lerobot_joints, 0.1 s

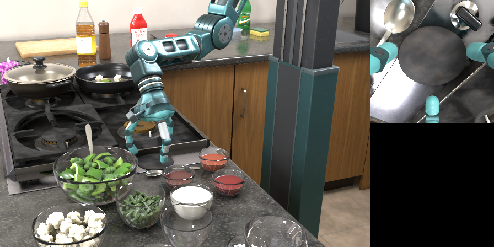R joints -15 29 63 38 -82 104, 521 188 36, -1 -1 -100, -1 -100 1, 87, tips 0 -52 152, 45 26 152, -45 26 153. Torso joints 845. Base. Camera 1029 1269 582, -45 -81 -37, -88 48 1
{"j1.pos": -15.1, "j2.pos": 28.7, "j3.pos": 63.3, "j4.pos": 38.2, "j5.pos": -81.9, "j6.pos": 104.0, "grip.pos": 59, "thumb_x.pos": 0.0, "thumb_y.pos": -52.2, "thumb_z.pos": 152.2, "index_x.pos": 44.7, "index_y.pos": 25.8, "index_z.pos": 152.2, "middle_x.pos": -45.2, "middle_y.pos": 26.1, "middle_z.pos": 152.5, "t1.pos": 845.0, "forward.pos": 0.0, "left.pos": 0.0, "turn_left.pos": 0.0}

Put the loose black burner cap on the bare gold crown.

{"j1.pos": -15.3, "j2.pos": 29.2, "j3.pos": 58.8, "j4.pos": 38.2, "j5.pos": -78.7, "j6.pos": 101.1, "grip.pos": 59, "thumb_x.pos": 0.0, "thumb_y.pos": -51.9, "thumb_z.pos": 152.2, "index_x.pos": 45.2, "index_y.pos": 25.8, "index_z.pos": 152.2, "middle_x.pos": -45.7, "middle_y.pos": 26.1, "middle_z.pos": 152.5, "t1.pos": 845.0, "forward.pos": 0.1, "left.pos": 0.0, "turn_left.pos": 0.0}
